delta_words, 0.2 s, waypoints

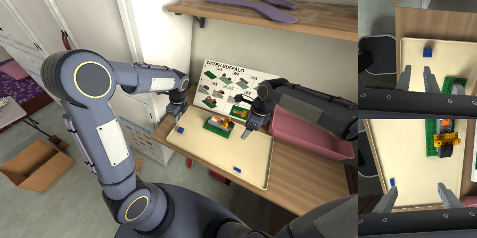R 302 503 348, 0 100 0, 50 0 87, 80. L -7 524 427, 0 100 0, 51 0 86, 25. Base. Camera 1519, 0 78 63, 100 0 0

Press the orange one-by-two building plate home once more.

done
